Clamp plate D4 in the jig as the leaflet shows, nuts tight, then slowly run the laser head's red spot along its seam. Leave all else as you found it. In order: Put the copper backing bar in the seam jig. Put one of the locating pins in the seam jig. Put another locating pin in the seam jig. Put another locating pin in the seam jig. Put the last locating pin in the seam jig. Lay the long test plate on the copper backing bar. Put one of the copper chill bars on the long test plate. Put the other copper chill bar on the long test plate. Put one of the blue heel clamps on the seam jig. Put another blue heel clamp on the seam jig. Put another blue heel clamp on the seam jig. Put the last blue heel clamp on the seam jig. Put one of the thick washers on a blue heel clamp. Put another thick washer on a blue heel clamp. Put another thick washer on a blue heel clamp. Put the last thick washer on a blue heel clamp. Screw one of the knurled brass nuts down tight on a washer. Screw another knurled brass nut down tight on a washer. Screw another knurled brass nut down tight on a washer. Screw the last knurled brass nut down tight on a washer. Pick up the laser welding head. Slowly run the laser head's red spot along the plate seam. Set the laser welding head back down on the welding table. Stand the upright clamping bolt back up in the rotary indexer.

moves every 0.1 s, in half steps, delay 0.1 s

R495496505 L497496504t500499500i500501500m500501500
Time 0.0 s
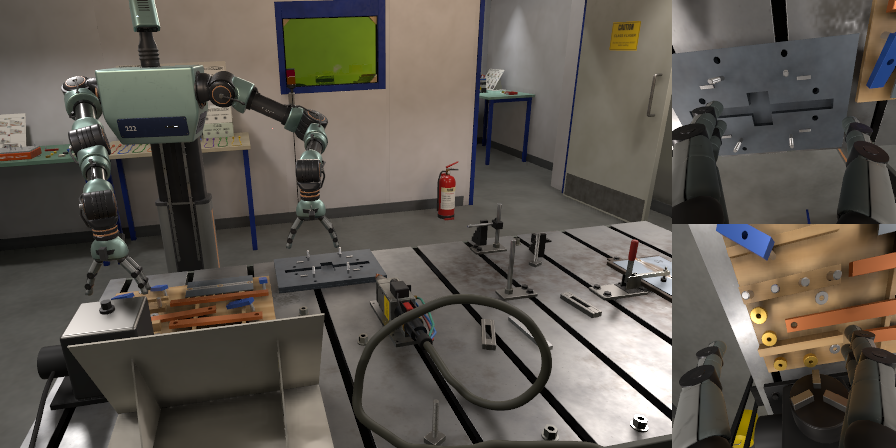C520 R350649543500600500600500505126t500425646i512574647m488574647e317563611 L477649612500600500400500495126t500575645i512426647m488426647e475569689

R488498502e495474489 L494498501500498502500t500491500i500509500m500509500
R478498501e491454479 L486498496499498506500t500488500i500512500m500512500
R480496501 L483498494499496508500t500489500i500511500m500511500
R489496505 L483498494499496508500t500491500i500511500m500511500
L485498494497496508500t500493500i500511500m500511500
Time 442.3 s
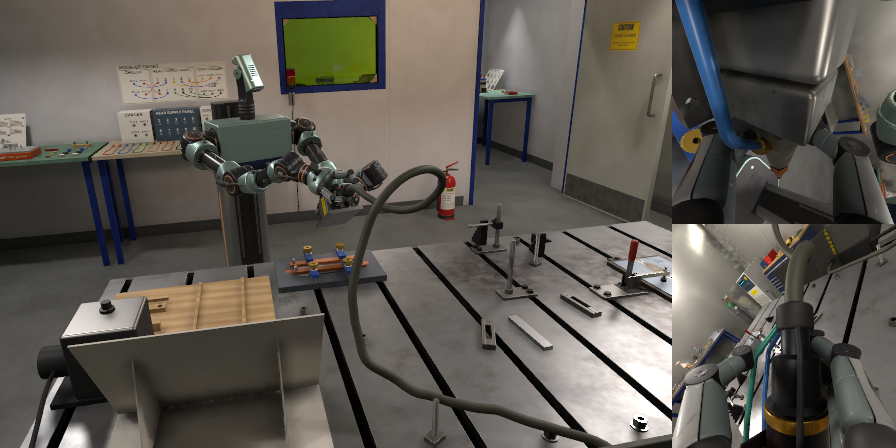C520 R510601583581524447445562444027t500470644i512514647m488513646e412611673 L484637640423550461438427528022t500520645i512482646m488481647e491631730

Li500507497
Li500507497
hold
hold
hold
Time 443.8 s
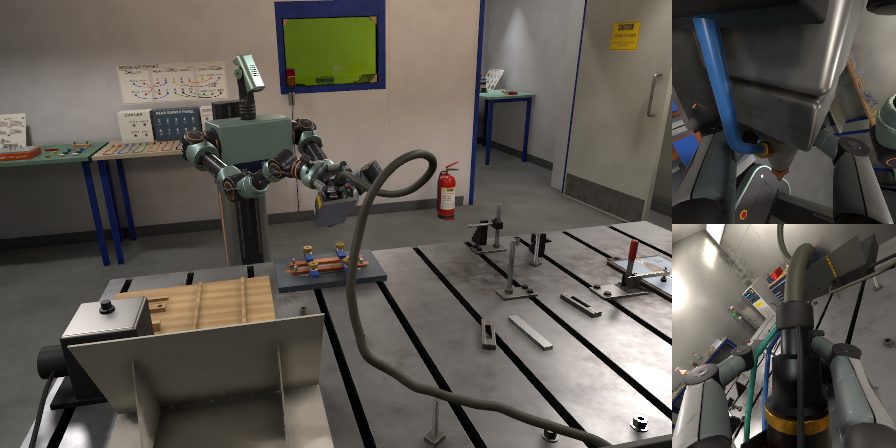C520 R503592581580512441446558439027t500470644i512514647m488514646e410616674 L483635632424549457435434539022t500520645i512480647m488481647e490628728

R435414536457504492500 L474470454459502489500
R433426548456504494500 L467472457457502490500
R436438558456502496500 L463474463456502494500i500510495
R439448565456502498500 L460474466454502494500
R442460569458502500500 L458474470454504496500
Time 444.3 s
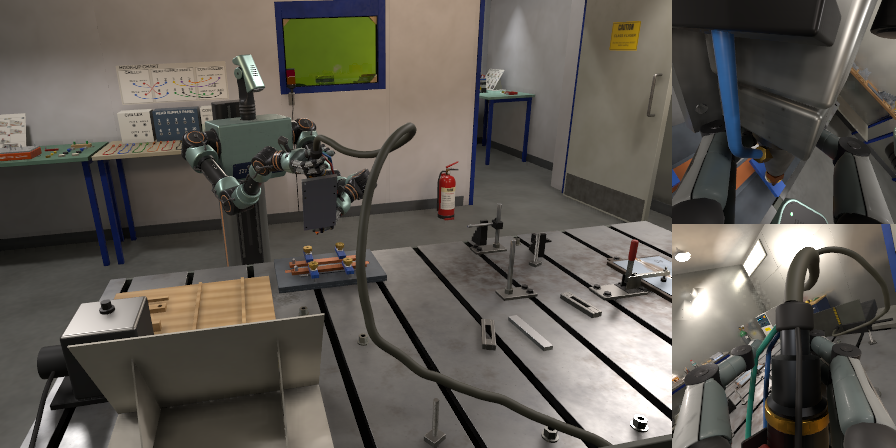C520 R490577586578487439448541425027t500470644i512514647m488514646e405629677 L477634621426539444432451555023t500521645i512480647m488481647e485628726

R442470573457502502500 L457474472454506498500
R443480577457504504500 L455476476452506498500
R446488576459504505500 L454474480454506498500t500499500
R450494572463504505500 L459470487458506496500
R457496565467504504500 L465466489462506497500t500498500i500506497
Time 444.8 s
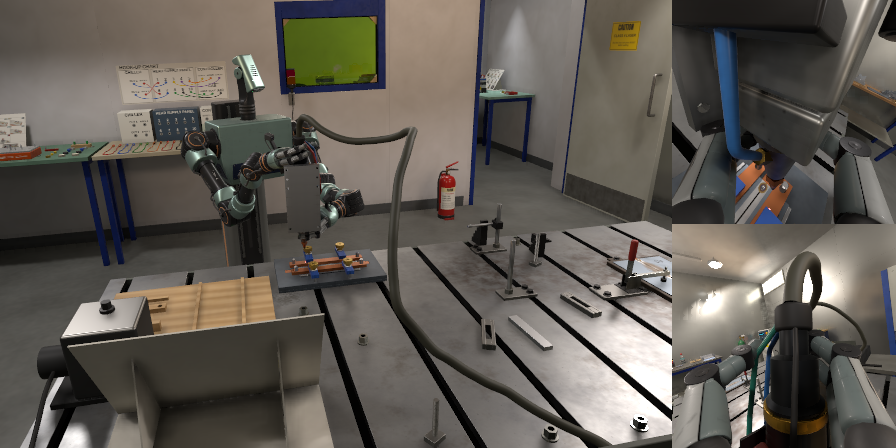C520 R476571600575465444445512418027t500469644i512514647m488513646e401642685 L465638612424516436435473571023t500522646i512483646m488481647e479631726

R466498556473502505500 L473464494468504496500i500505497
R474498545479500505500 L482460500474502495500t500497500i500503498
R482498532487500504500 L491458505482502496500t500496499i500502498
L497456506t500495499i500500499
Li500498500
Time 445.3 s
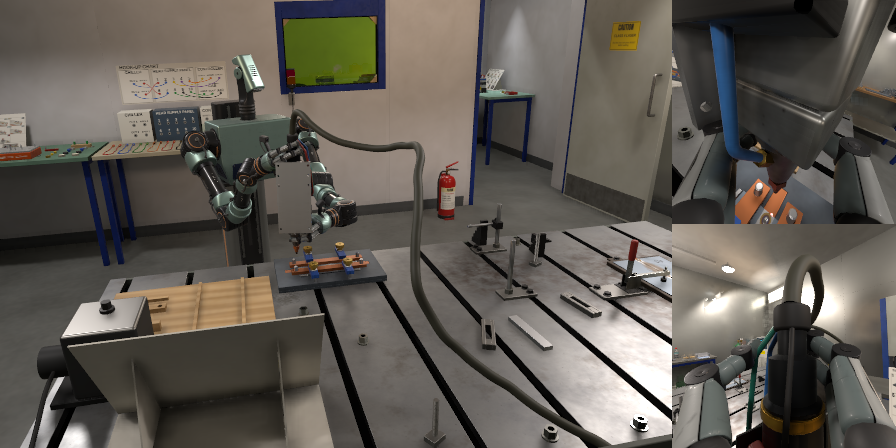C520 R471571607574458448443500418027t500468645i512514647m488511646e397649690 L459639609423505436436483575022t500523646i512487644m488481647e477630724

Lt500495499i500496501
Lt500495499i500495501
Lt500495499i500495502
Lt500495499i500494502
R485498520 L497456508i500493502
R481502520 L493460505i500493502
R477504519 L489462505i500492502
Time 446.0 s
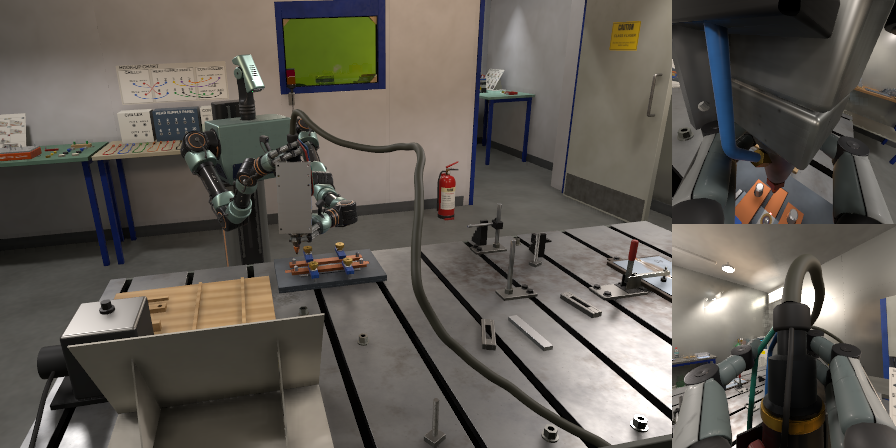C520 R471571607575458449443500418027t500468645i512514647m488511646e397649689 L459639609423505436436483575021t500521646i512485645m488481647e477629724

R478504517 L488462502i500492502
R482500518 Lt500496498i500492502
Li500491502
Li500491502
Lt500497499i500490502
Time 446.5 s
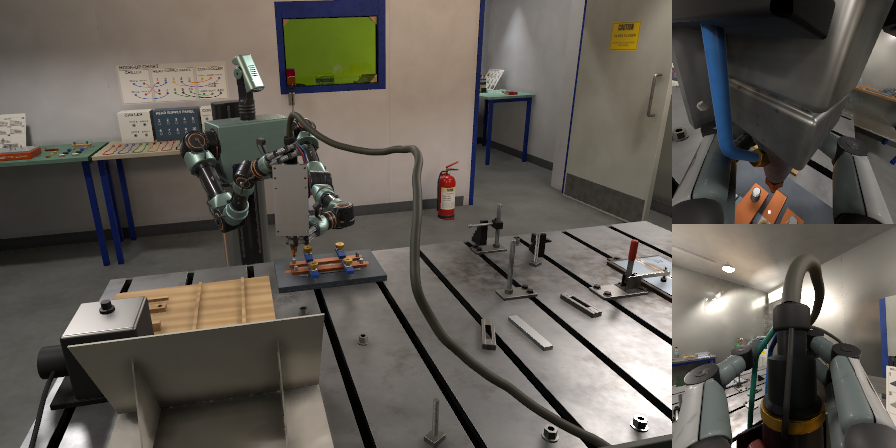C520 R469573606575458449443500418027t500468645i512514647m488511646e395650689 L457641608423506436436483575020t500519645i512483646m488481647e477629723

Lt500498499
R487496522496502503500 L499456510491504495500i500489502
R487496524496504503500 L498456512491506495500t500499500i500489503
R487496524496506503500 L498456514491506495500
R489496525496506501500 L500456516491506495500i500489503
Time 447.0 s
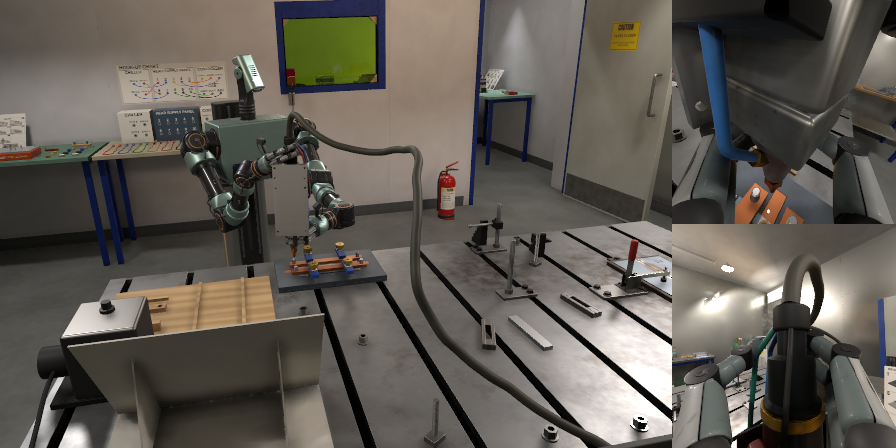C520 R469573606574458448442499418027t500468645i512514647m488511646e395650690 L457641609422505438438483576020t500519645i512482646m488481647e477627723

R489496525 Lt500499500
R489496523496502503500 L500454512491502495500i500490502
hold
hold
R499494526497498504500 L511456511489496494500t500499500
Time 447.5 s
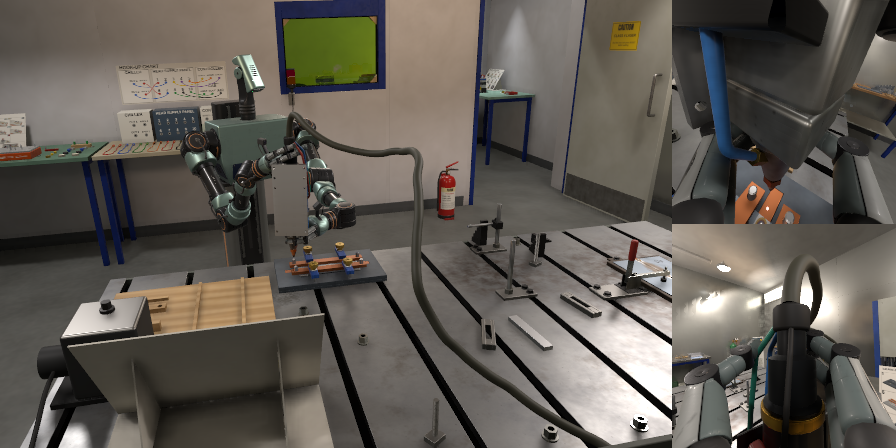C520 R469573607573457446440499420027t500468645i512514647m488511646e396651691 L457641610420506441441483579022t500520645i512480647m488481647e478625722

R510494532497494504500 L522456515489492494500i500491501
R516496532496492503500 L528456516489490494500
R518496531496492501500 L528456514491490495500t500499499
R516496528498492502500 L527456512491490495500
R513496526497492504500 L525456509489492494500t500500499
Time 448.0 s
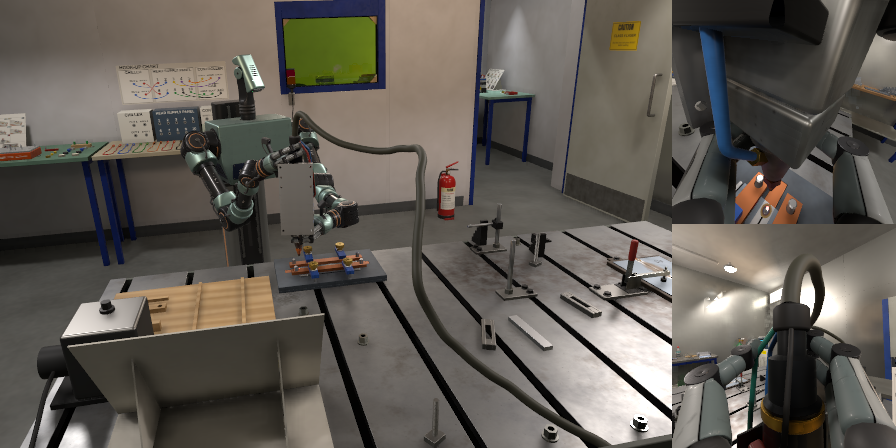C520 R474573609575457450444499417027t500468645i512514647m488511646e398649692 L462641611423506436436483575022t500520646i512481647m488481647e478632726

R503496525 L515456508489494494500i500490501
R495496522496498503500
hold
Lt500499500
Lt500499501
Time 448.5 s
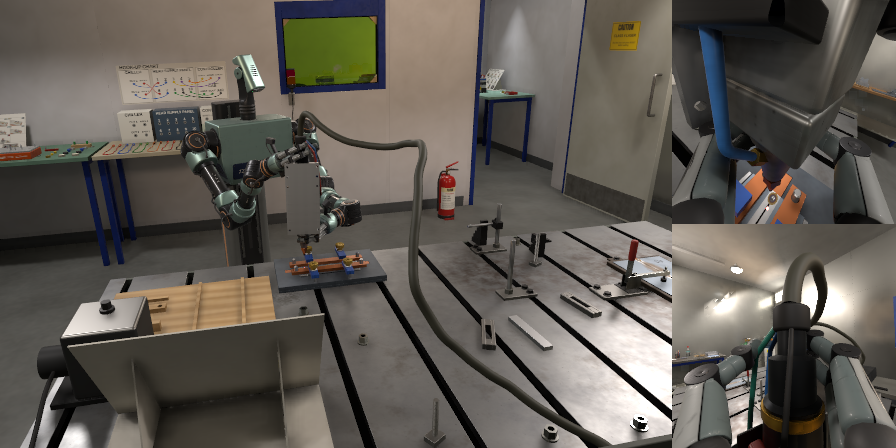C520 R477573610577458453448500415027t500468645i512514647m488511646e399648692 L465641612426506433433483572023t500521645i512481647m488481647e478635727

R493496521496500503500 L503456504
R503496523496496503500 L513456506489496494500t500500501
R513496524496492503500 L523456507489492494500
R517496524497492504500 L527456508491490495500
R517496526497492504500 L525456507491490495500
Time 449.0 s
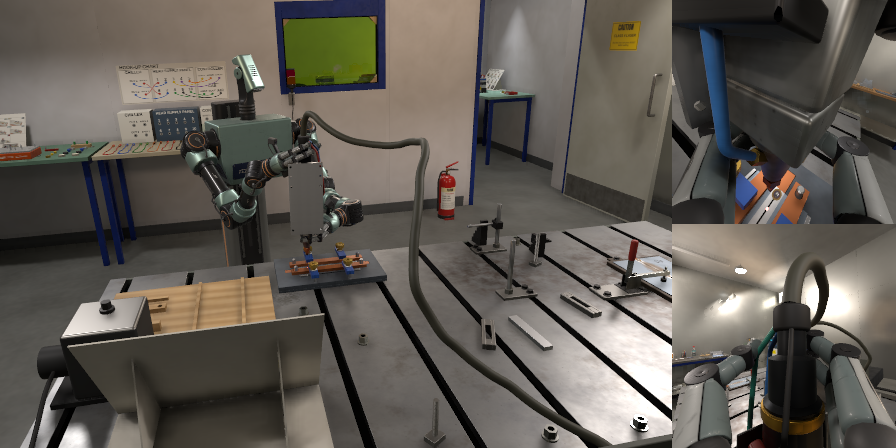C520 R480573610579458456451500413027t500468645i512514647m488511646e400647691 L468641612428506431431483570023t500521646i512480647m488481647e478636728

R514494528496490503500 L525456509489490494500i500491501
R510496528496492503500 L521456509489490494500t500499499
R503496525496496503500 L511456506i500491502
L503456504
hold
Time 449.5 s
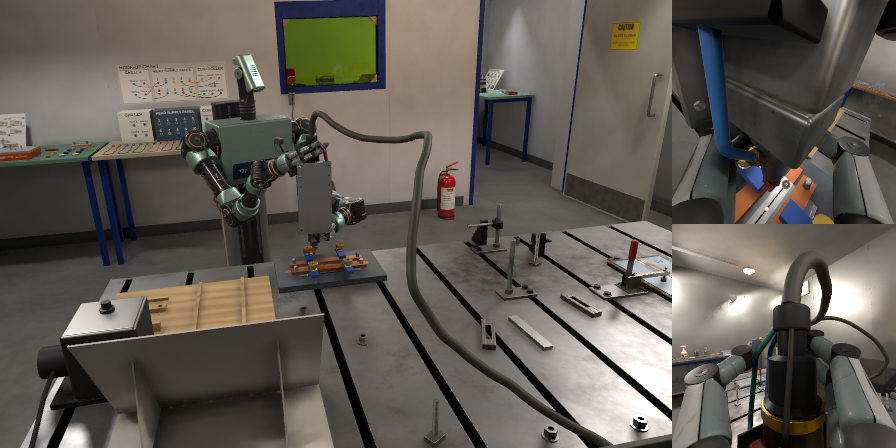C520 R485573612582458461457500410027t500468645i512514647m488511646e402645690 L473641613433506426426483565023t500520645i512480646m488481647e479639731

Li500492502
hold
hold
R501494524496496503500 L509454507491496495500
R510494528496492503500 L521454509491492495500t500501500
R518496529496492503500 L527456510489490492500t500500501
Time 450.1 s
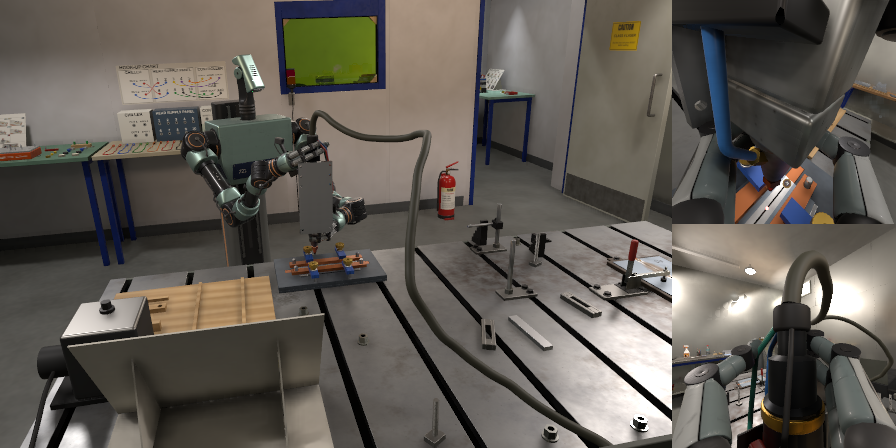C520 R486573612583458463459500409027t500468645i512514647m488511646e402645690 L475641613435507425425483564023t500520645i512481647m488481647e479640731

R518496529496492503500 L527456510489490494500t500500501
R518496529496490503500 L527456510491490495500t500499500
R516496528496490503500 L525454507491490495500
R516496528496490503500 L525454507491490495500
R517496526496490503500 L523456507489490494500
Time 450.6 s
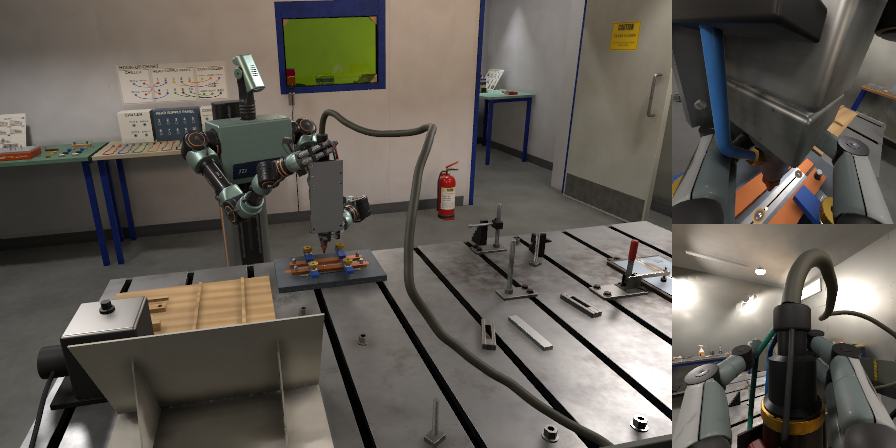C520 R493573614585458469466500406027t500468645i512514647m488511646e405642689 L482641614441507419420483557023t500520646i512480647m488481647e480643735

R507496525 L513454506
R497496524 L503454504
hold
hold
hold
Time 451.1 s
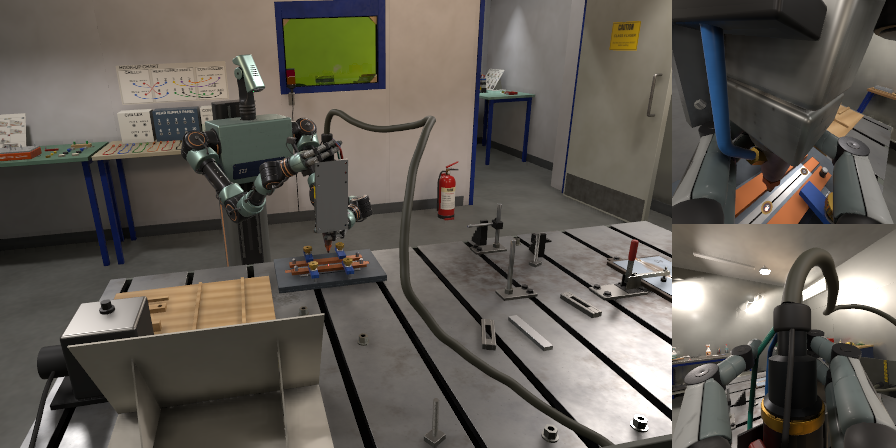C520 R496573615586458472469500405027t500468645i512514647m488511646e406640688 L485641615444506417418483554023t500520646i512480647m488481647e481644736

Lt500500499
R495496522496498503500 L502456502491498493500
R503496523496496503500 L510454503491496493500i500492502
R511496524496494503500 L518454504491494495500
R515496526496494503500 L522456505491492495500t500500501
R514496528494492503500 L521456507491492493500
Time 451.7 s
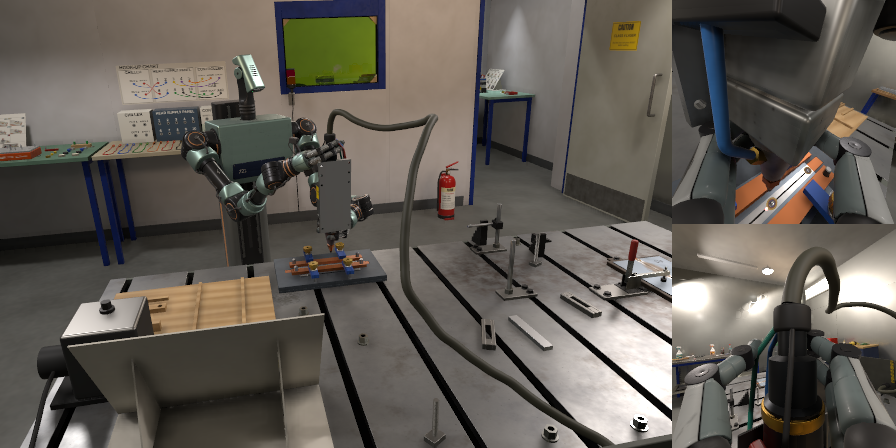C520 R498573615587458474472501404027t500468645i512514647m488511646e407639687 L487641615447507416416483552023t500520645i512480647m488481647e481645737

R512496528494492503500 L519454507491494493500i500493501
R510496528496494503500 L517454506491494495500
R512496528496494503500 L518454504491494495500
R512496528496492503500 L519454507491494493500
R512494528494492503500 L521452507489492492500
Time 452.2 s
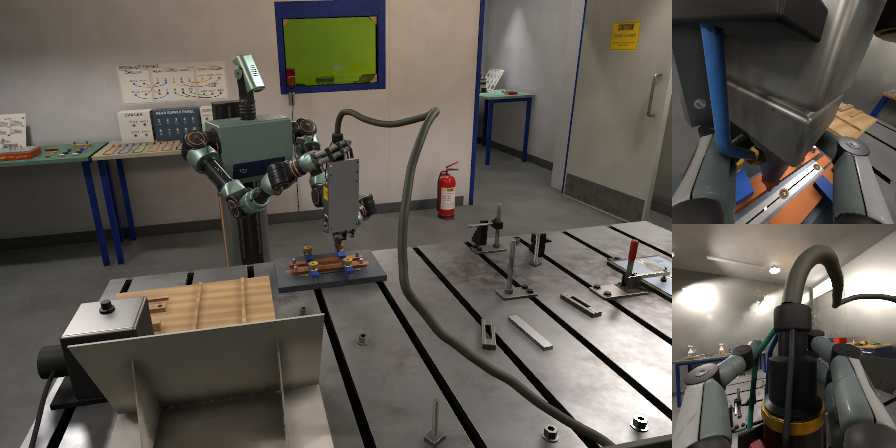C520 R505573617589458480479501402027t500469645i512514647m488511646e409635686 L494641616452507412413483546023t500521646i512480647m488481647e483646738

R510494528494494503500 L515454506
Li500494502
hold
Li500495502
hold
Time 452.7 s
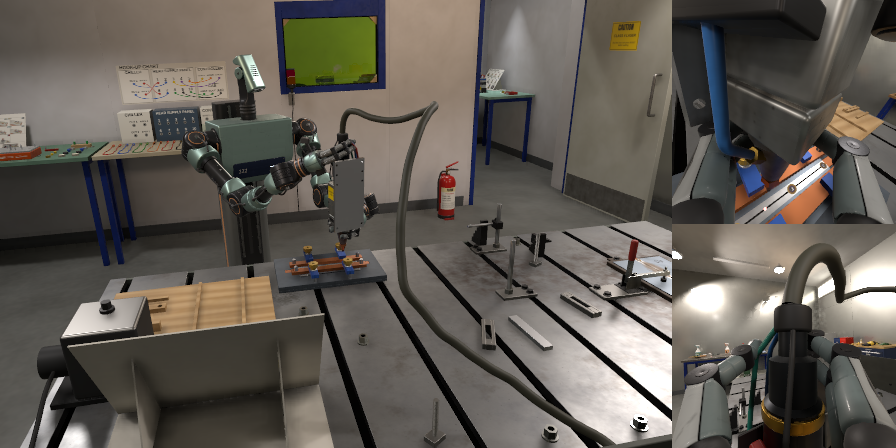C520 R508573618589458483482500402027t500469644i512514647m488511646e410633685 L497641617455507411411484543023t500521646i512479647m488481647e484646740

L496452501i500495501
Li500495501
R493496523 L498454502491498493500
R499496524496498503500 L504454503491496493500i500495501
R508496527496494503500 L512452504491496493500
R514494528494492503500 L519452507491494495500i500495501
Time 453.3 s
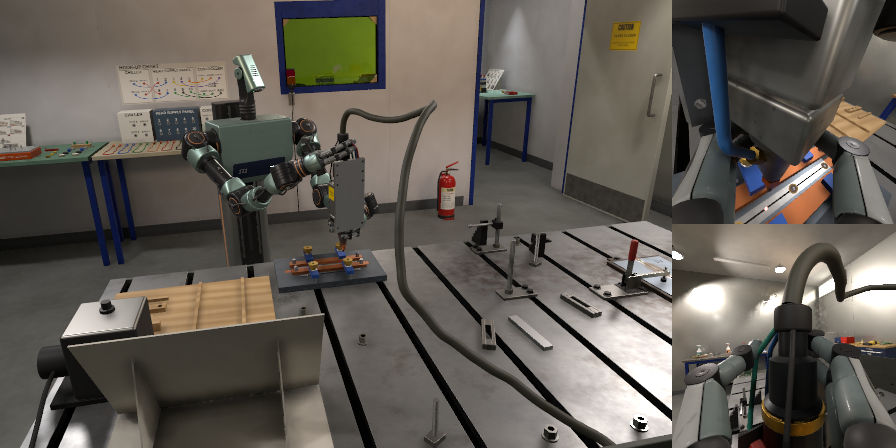C520 R508573618590458484483501401027t500469644i512514647m488511646e410633685 L498641617457507410411484542023t500521646i512480647m488481647e484647740

R516494528494494503500 L521452507491492495500
R514496528494494503500 L519452507491492493500i500496501
R512494530494492503500 L518452504491494493500
R512494530494492503500 L518452504491494493500
R514494530494492503500 L518450504491494493500
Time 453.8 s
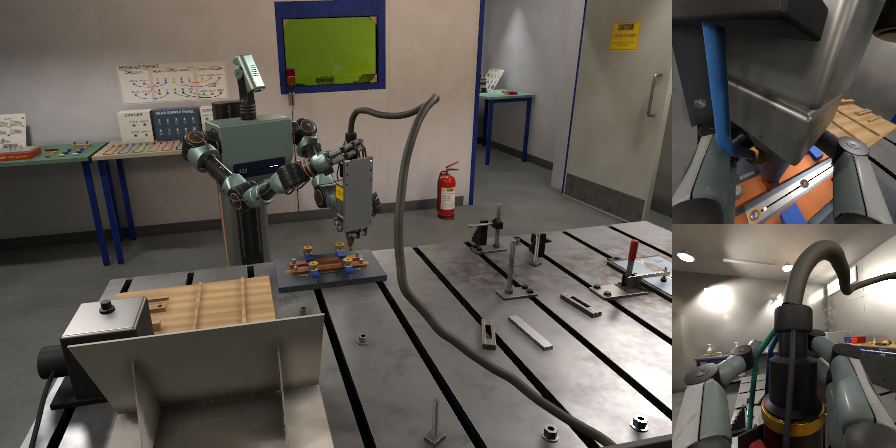C520 R515573619591459491490501401027t500469644i512515647m488511646e412628683 L505641618463508408408483536023t500521646i512480647m488481647e485648742

R514494530494492503500 L517452506491492493500
R514494530494494501500 L519452507489492492500
R514494530494494501500 L520452505489494492500i500498500
R514494530494492503500 L518450504491494493500
R506494529 L510450503i500499500
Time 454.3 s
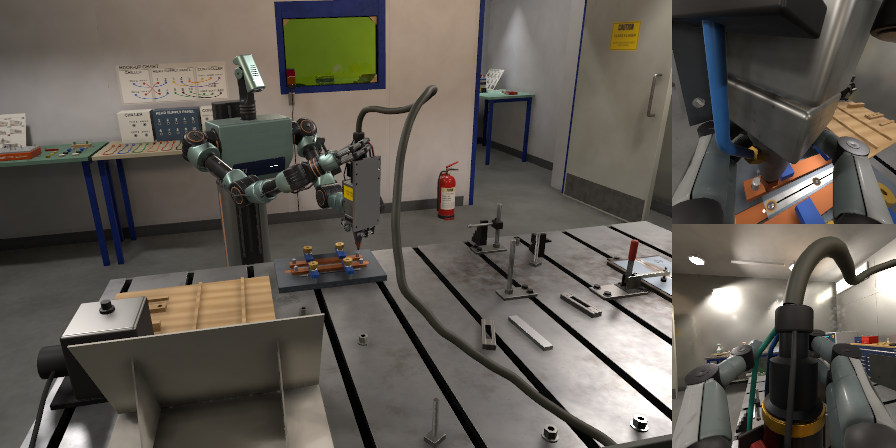C520 R521573621591458496496501400027t500470644i512515647m488512646e414622681 L511641619469507405406484530024t500521646i512479647m488481647e487648743

hold
R490494527 Li500501500
Li500502500
hold
Li500503500
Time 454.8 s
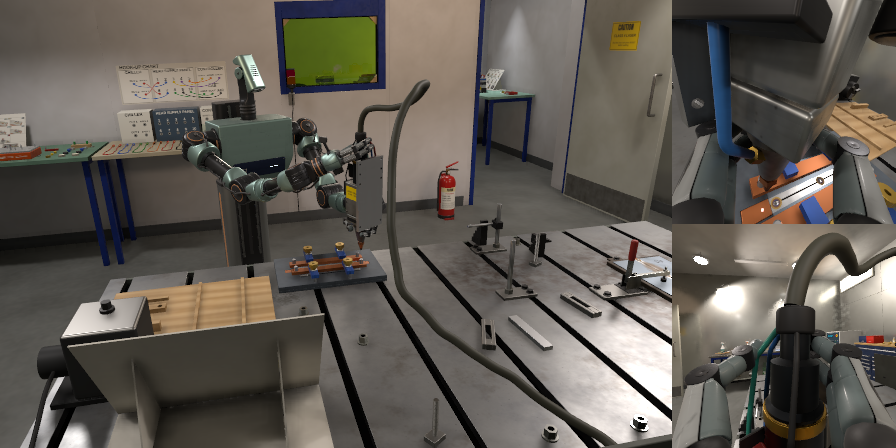C520 R522573621591459498498500400026t500471644i512515647m488513646e415619680 L512641619471508405405484528024t500521646i512477647m488481647e487648744

Li500504500
Li500505499
Li500506499
Li500507499
Li500508498
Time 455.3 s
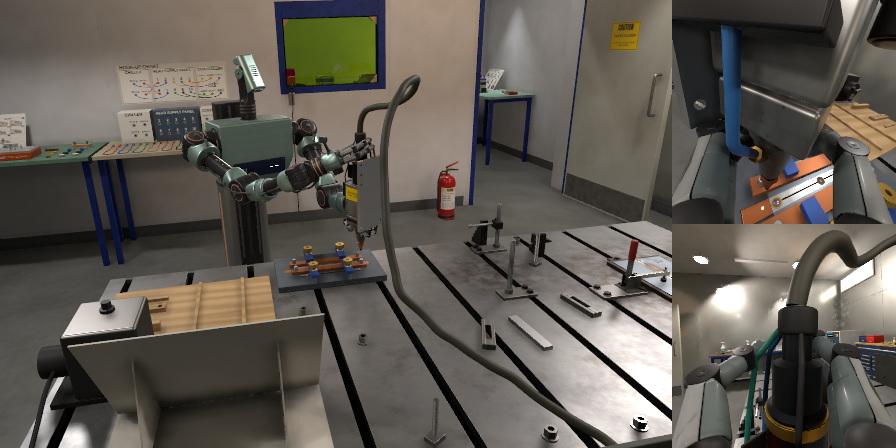C520 R522573621591459498498500400024t500473643i512515647m488514646e414619680 L513641619471508405405483527025t500521646i512477648m488481647e487648744

Li500508498
Li500509497
R491494523498502502500 L488448500491502493500t500499499i500509497
R486490512502500502500 L482444502497502494500i500510497
R480486499508500503500 L475440503505502495500
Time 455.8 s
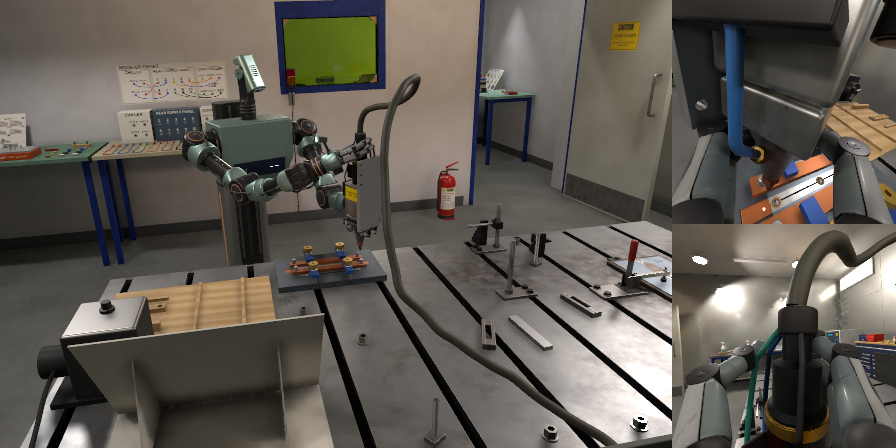C520 R522573620591460498498502400024t500473643i512515647m488514646e414619680 L512641619471509405405483527024t500521646i512479647m488481647e487649744

R474484484516500504500 L467436504513502494500i500509498
R471482474522502505500 L461434505519502494500i500509498
R466482465527502506500 L459432507523504495500i500510498
R465486461531504508500 L456434510527506495500
R467490459531506508500 L456436512529508498500t500498499
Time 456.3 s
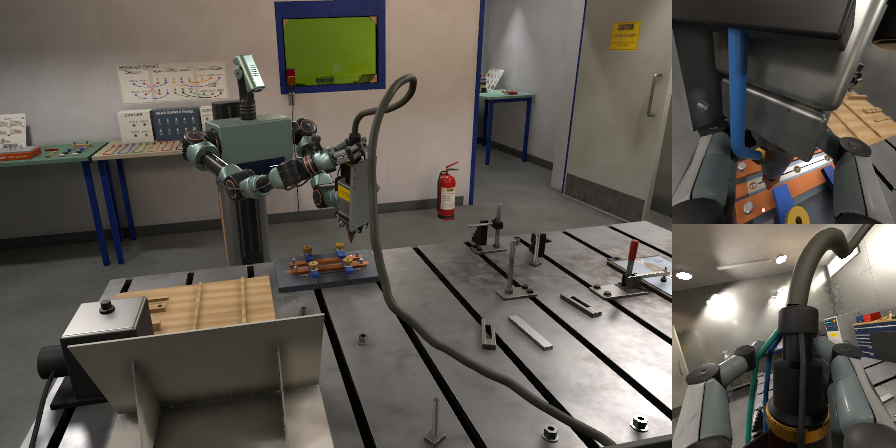C520 R516571607593465490498525403024t500474643i512515647m488515646e411615674 L505637621471530409406474522025t500522645i512479647m488481647e484647741

R471498462531510510500 L456442514530512500500i500510497
R472504468529512512500 L459446517530516500500t500497500i500511497
R475510475528514516500 L461454519528520504500
R481514479525516522500 L463460521525522507500t500497500
R488520486521518525500 L467468524523524511500t500497499i500512496
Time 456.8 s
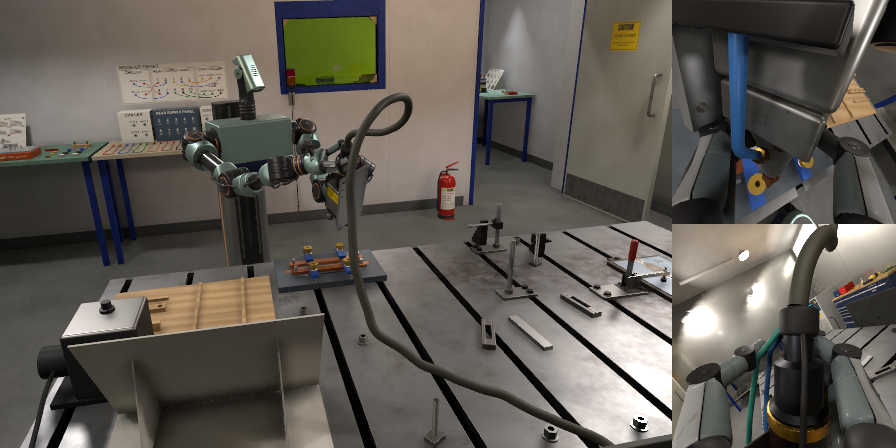C520 R510575591594480473487552415024t500475642i512515647m488516647e408611669 L496633625459553426411459520025t500522646i512478647m488481647e484639733

R493526493519518527500 L470474526520524515500i500513496
R494530497516518530500 L474482529518524518500t500497499i500513495
R498532502514518532500 L478486529515524520500t500497499i500514495
R499530506512516532500 L482488528511522522500
R499526508510514532500 L484488526510520519500
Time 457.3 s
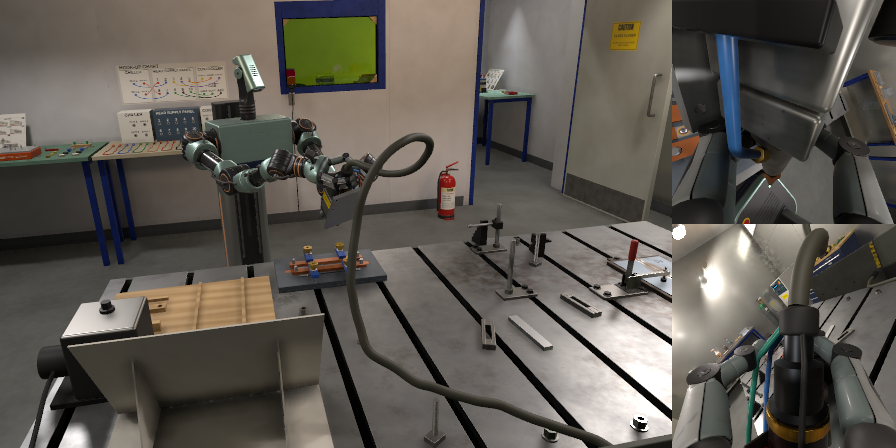C520 R511589584591509459462561430024t500474642i512515647m488516647e409608669 L489634631437556446425438523024t500520645i512478647m488480647e489632729

R497518510507510527500 L487488524508516517500i500515494
R496508514503508523500 L489488521504512513500i500516494
R494496515500504516500 L492488517501510506500
R492484517497502510500 Li500516494
L495484509496504499500t500499500
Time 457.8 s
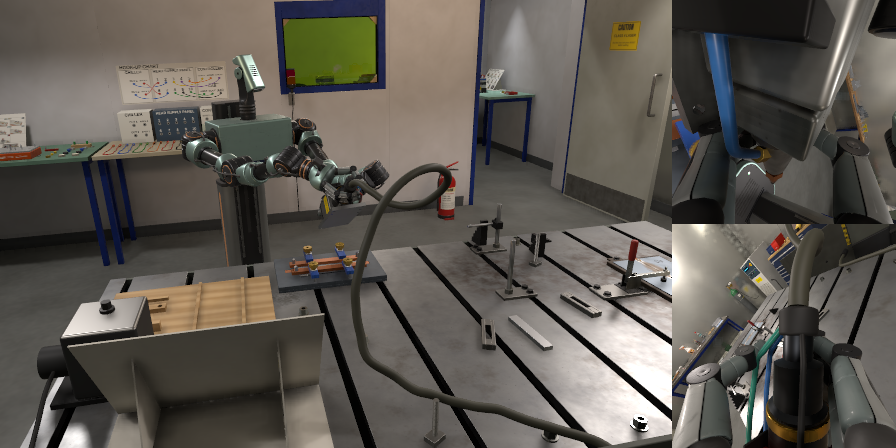C520 R512598582585528455447559439024t500474643i512515647m488516647e411601670 L486635635425549457438425524022t500519645i512478647m488480647e492629729

Li500517493
Lt500500501
hold
R489474519 L497484508t500501500i500517493 B502500500
B506502500
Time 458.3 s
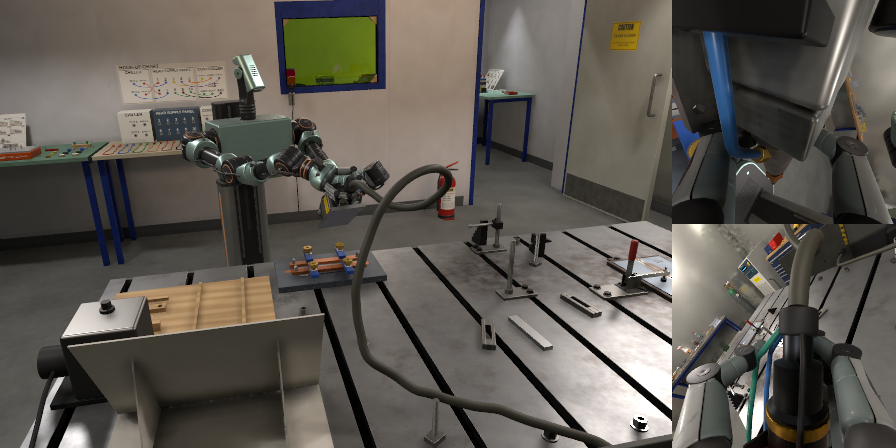C520 R512599582584529454447559439024t500474643i512515647m488515647e411600670 L486635635424549457438425524022t500519646i512479647m488480647e492629729

Li500518493 B513504499
Lt500501500 B521506499
B529508499
B534510499
Li500517492 B541512498
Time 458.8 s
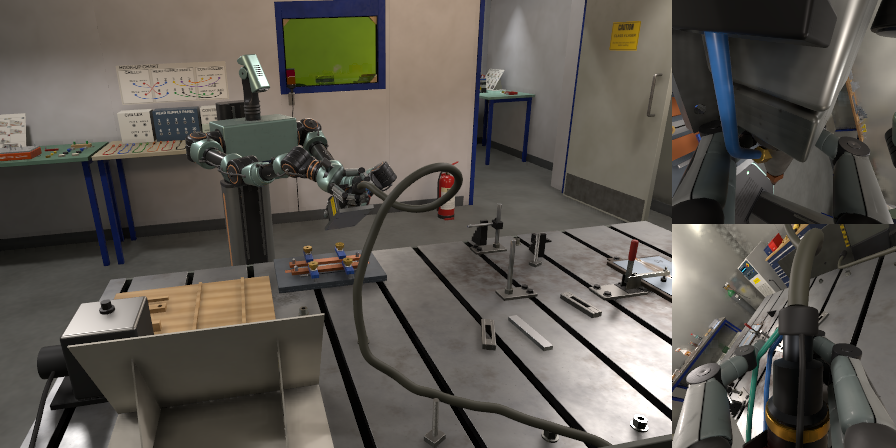C520 R518598577584528454446559439024t500474643i512515647m488515647e417600664 L492635630424549457438425524023t500520645i512480647m488480647e498628723

R492474517 B546514498
B550515498
B553516498
B557517497
R492474517 B559517497
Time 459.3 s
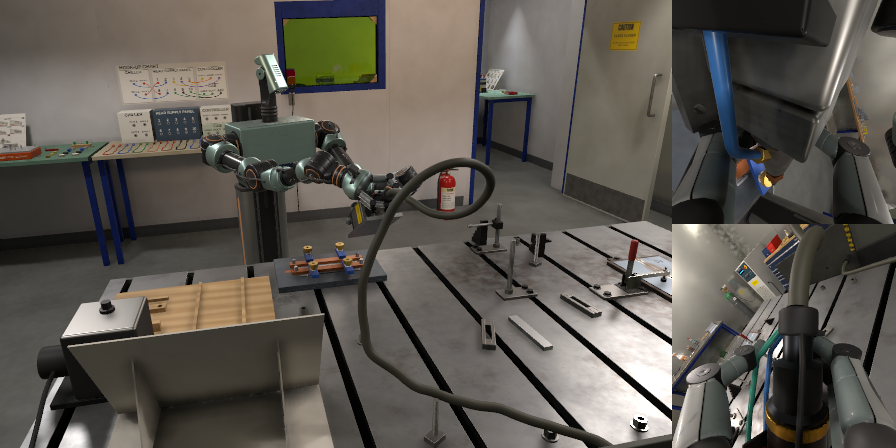C520 R538598556583529453446558440024t500474643i512515647m488515647e436600647 L513635609424549457438425524023t500521645i512480646m488480647e517628705

Li500517493 B560517498
B560517498
Li500518493 B559517497
B556517497
R489474521 B554516498
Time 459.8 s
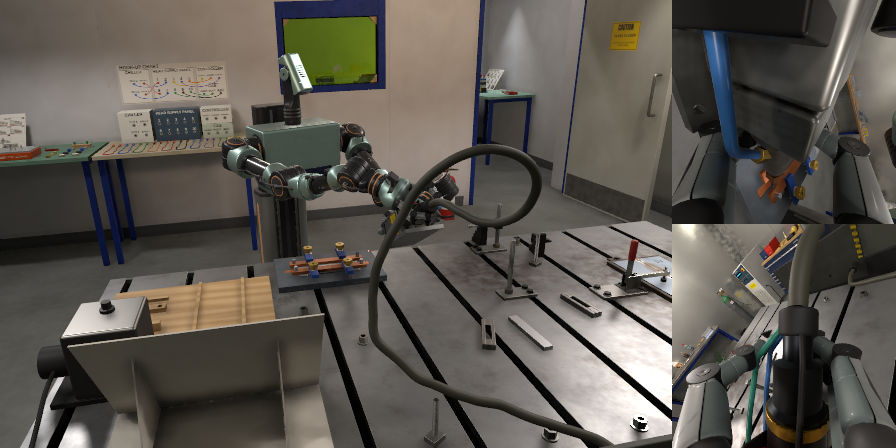C520 R560599532583529452445558440024t500474643i512515647m488515647e459600624 L536636586424549458438425525023t500521645i512480647m488480647e541628682

B551515498
B547514498
B542512498
B536510499
Li500519492 B529509499
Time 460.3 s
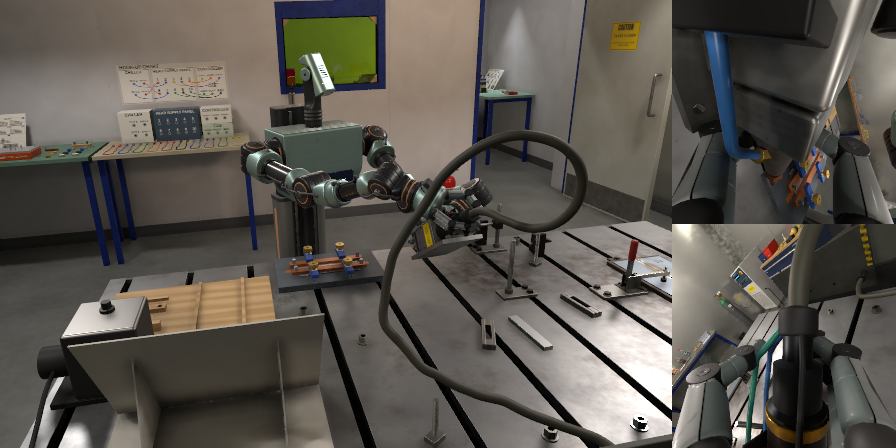C520 R578599513583529451445558440024t500474643i512515647m488515646e478601605 L554636567423549459439425525023t500521645i512480647m488480647e561628662

B524507499
B516505499
R489476521 B509503500
hold
hold
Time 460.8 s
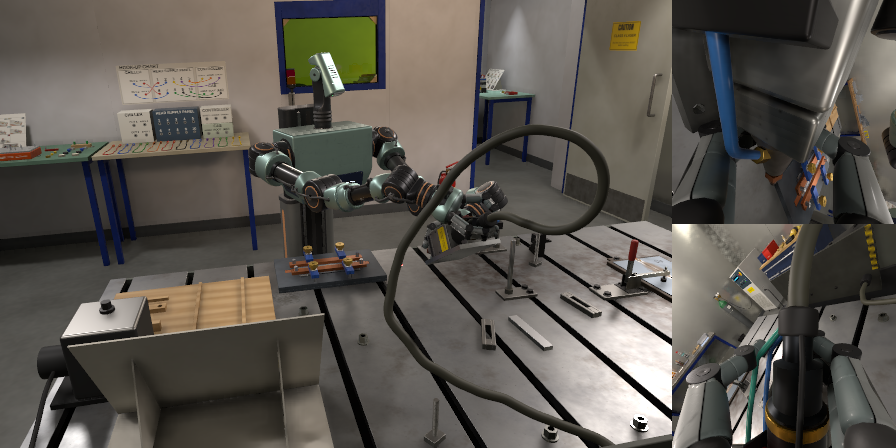C520 R585598506582528451445558441024t500474643i512515647m488515646e487602597 L561636560423549459439425525023t500521645i512480647m488480647e569628654

hold
Li500520492
hold
hold
R496480516
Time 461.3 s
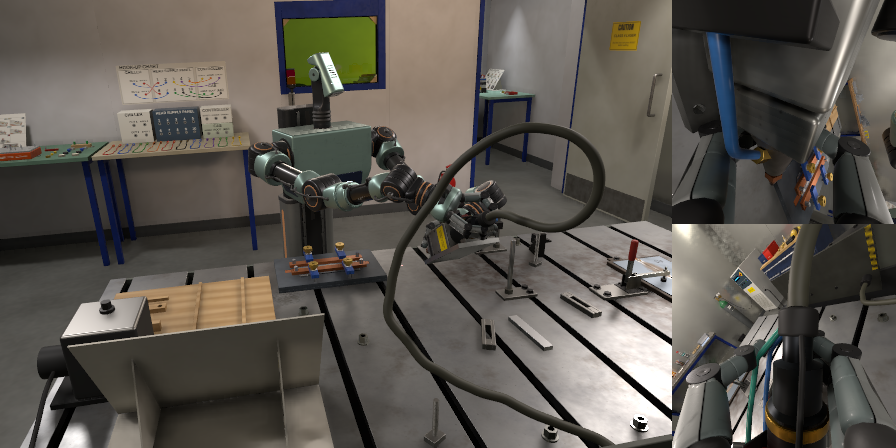C520 R584598507583528451445558440024t500474643i512515647m488515646e487602597 L561636561423549459439425525023t500521645i512480647m488480647e569628654

hold
hold
hold
R492486513493500505500 L497494510500500500500i500521492
R488490513495500505500 L493494509
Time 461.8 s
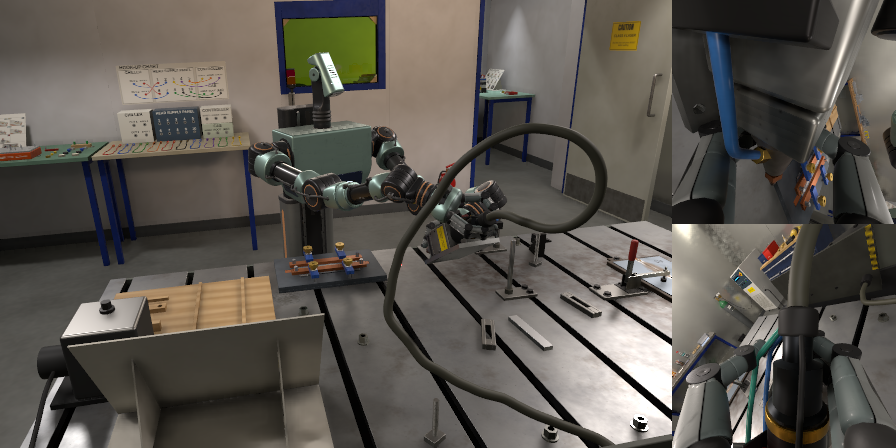C520 R584598507583528451445558440024t500474643i512515647m488515646e487601597 L561636561423549459439425525023t500521645i512480647m488480647e569628654

R482494512499500504500 L486492512502502500500
R473500508503500504500 L476488517506504501500
R463512507509502505500 L467492522512506500500
R453524506513502506500 L461494523516506500500
R445536505515502508500 L454498524518506502500t500499500
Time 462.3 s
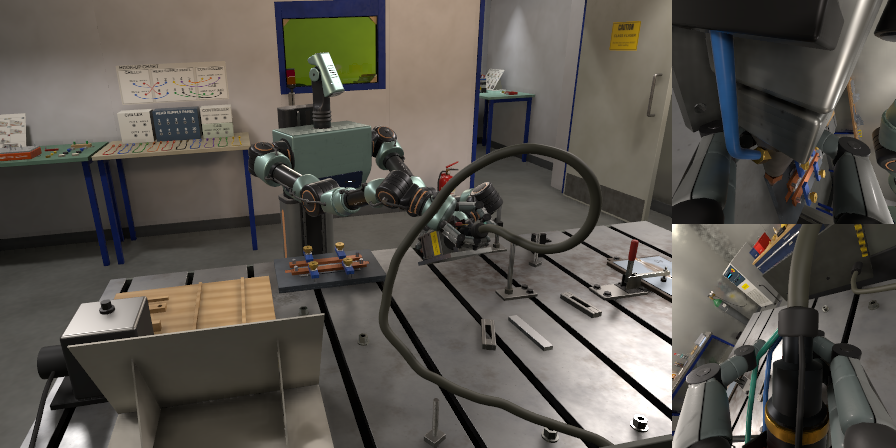C520 R580604506581533452443561445024t500474643i512514647m488514646e485605597 L557637562422550463441422520023t500521646i512481647m488480647e567629654

R443546505519504509500 L450502526520506505500
R443552507519504509500 L450504526522506503500
R445554507519504509500 L452506526522506503500
R444556509519504509500 L454508524522506503500
R444558509517502506500 L457512523520506503500
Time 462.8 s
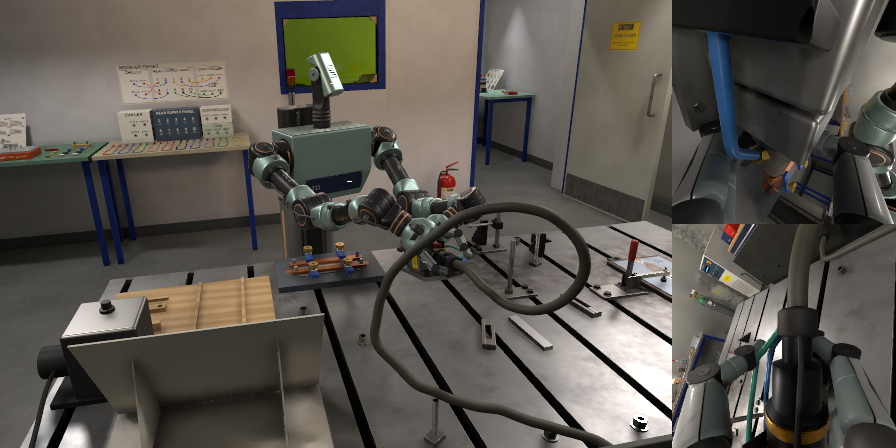C520 R566623504577548458437568463023t500474643i512514647m488514646e479615595 L543641568418553479445416504023t500521646i512481647m488480647e561631652

R448560509517502506500 L459516519518506502500
R450564510517502506500 L463522519518504502500
R454566512515502506500i500481491m500480492 L465526518516504502500
R458568513514502504500 L470532516514504502500i500519492
R464566513510500503500m500483493 L476536515512504502500
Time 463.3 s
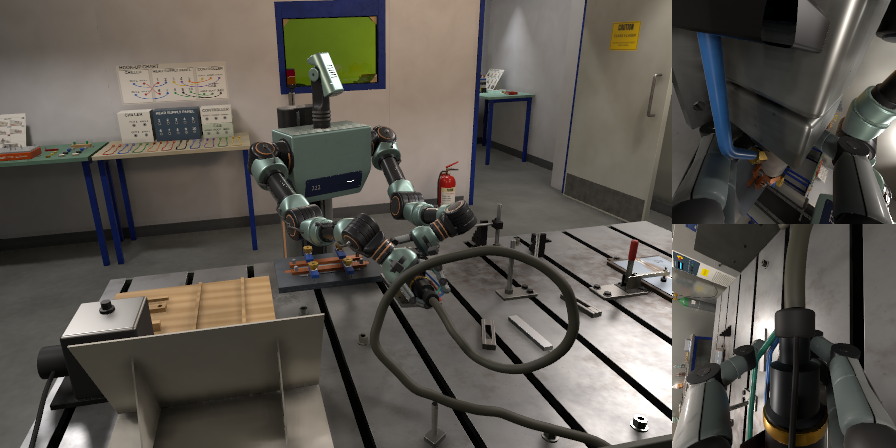C520 R554644505573558464433571478022t500473643i512513647m488511645e472624595 L533650571415552492449415490022t500520646i512481646m488480647e555632651

R470564512508500503500 L482538514510504499500
R478554511506500503500 L489536511504502499500
R485538510 L495530509500500498500
R490524511 L499524508500500498500
R494508511 L501510508
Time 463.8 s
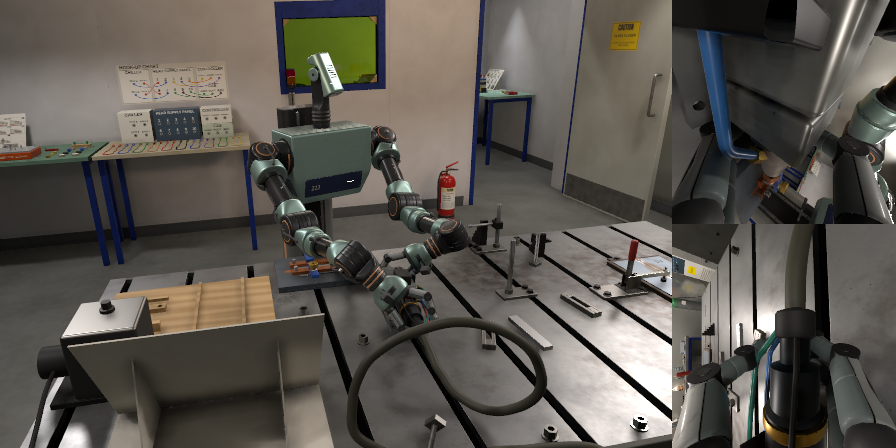C520 R548662505572562468432571485022t500473643i512513647m488511645e468628596 L529662572414551497450415484022t500520646i512481646m488480647e553633651

L501496508
Li500519492
hold
hold
hold
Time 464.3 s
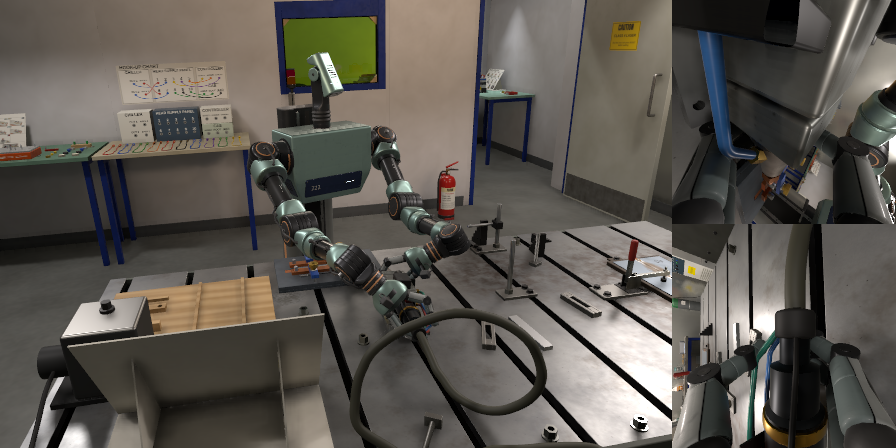C520 R548663505572562468432571484022t500473643i512513647m488511645e468629596 L529664572414551497450415484023t500520646i512480646m488480647e554633651

hold
hold
hold
hold
hold
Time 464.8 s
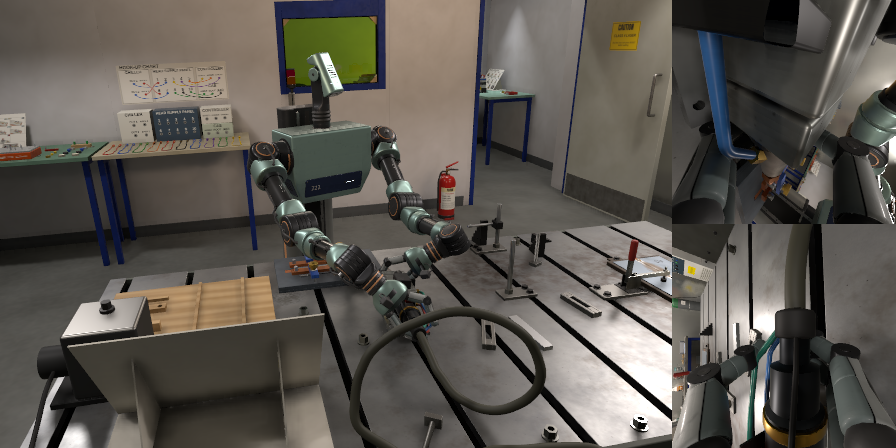C520 R548663505572562468432571485022t500473643i512513647m488511645e468629596 L529664572414551497450415484023t500520646i512481646m488480647e554633651

R497494510498498498500 L501496506499502496500i500518492
R497504510501498496500 L501502506499500492500
R497510510501498496500 L501506506501500492500
R497506510501498496500 L501504506501500492500
R496506512501498496500t500516495i500483492m500484494 L501502508501500492500i500519492
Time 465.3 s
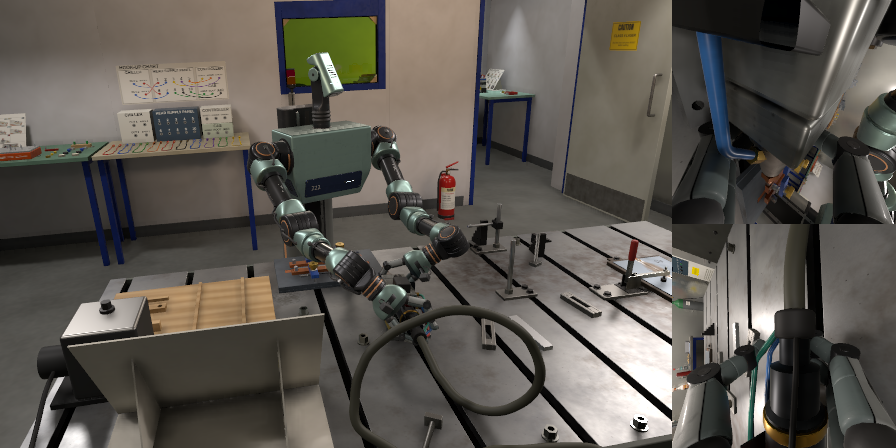C520 R549667505574560469434574486021t500473643i512512646m488511645e468629595 L529667572416554498447417483023t500520646i512480646m488480647e553632651

R496504512501498496500 L501500508
R497504510501498496500 L501500506499500494500
R497504510 L501498506499500492500i500520492
R497500510498498500500 L501498506
L501496504500502498500
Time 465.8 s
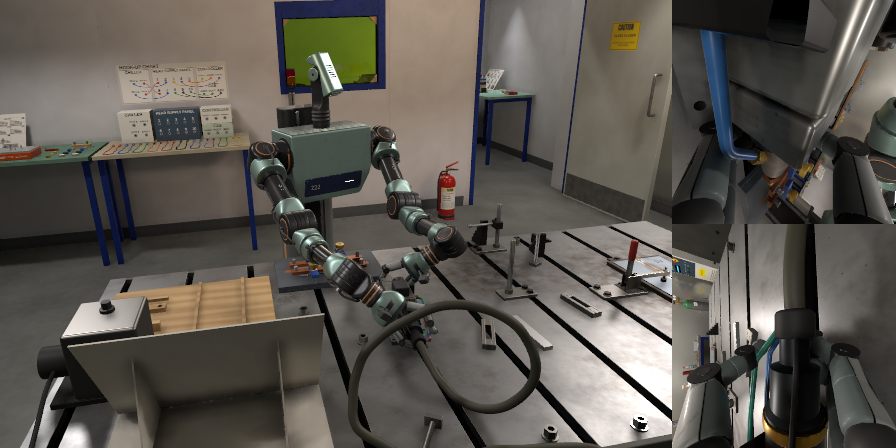C520 R549669505576557470437577487020t500474643i512512646m488511645e467627594 L529669573418558498444420481022t500520646i512482646m488480647e553632651

Li500517493
Li500516493
R499504510502500498500t500511497i500487495m500488497 L501494506t500504500i500511495m500496500
R499504508502502500500t500504499i500496498m500496499 L501494508t500514499i500501496m500488500
R499502510497504504500t500499500i500502500m500501500 L503494510496504499500t500517499i500497497m500487500
